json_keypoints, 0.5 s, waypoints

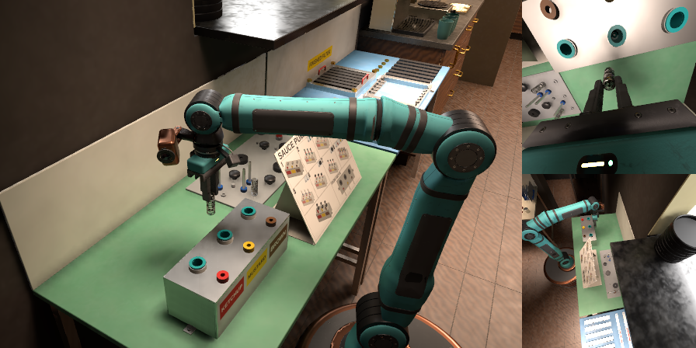R 519 177 1027, 0 -1 -100, -1 100 -1, 22. Base. Camera -27 892 1666, 41 -73 -54, -86 -51 3
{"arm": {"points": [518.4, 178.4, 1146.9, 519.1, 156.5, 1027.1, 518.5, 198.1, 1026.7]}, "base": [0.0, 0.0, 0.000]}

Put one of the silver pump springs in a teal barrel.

{"arm": {"points": [456.4, 319.1, 1146.7, 456.6, 308.9, 1026.7, 456.3, 329.3, 1026.7]}, "base": [0.0, 0.2, 0.000]}
